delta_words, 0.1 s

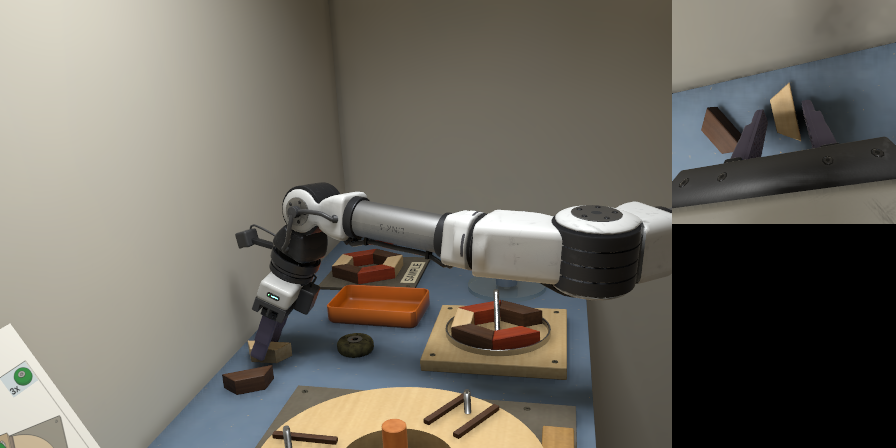R -142 439 945, -40 91 13, 29 -1 96, 44. Camera 467, -3 27 96, 100 9 0

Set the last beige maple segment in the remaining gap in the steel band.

R down 3
